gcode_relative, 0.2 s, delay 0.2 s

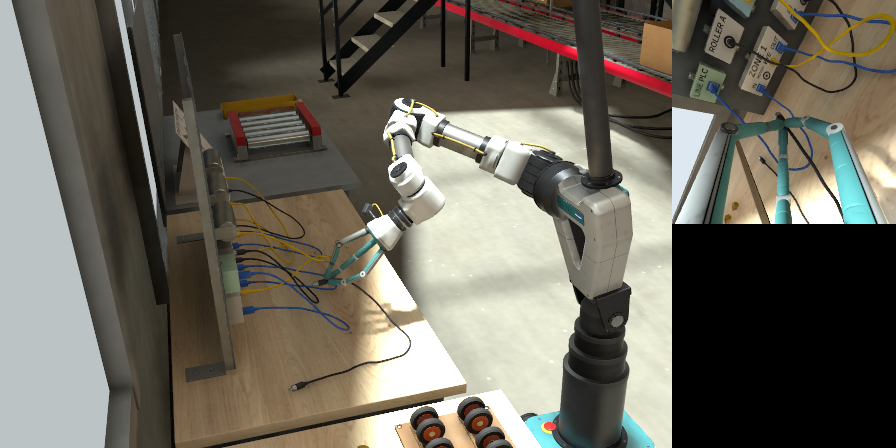R 664 -113 138, 81 -3 -59, -59 3 -81, 3, tips 0 -6 199, 8 3 200, -8 3 200. Base. Camera 933 1354 986, -18 -89 -43, -97 23 -7

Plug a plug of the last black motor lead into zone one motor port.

G91 G1 X25.3 Y-7.3 Z-7.8 A-0.1 B-0.6 C0.0 S0.0
M100 (thumb) 0.0 1.4 -1.1
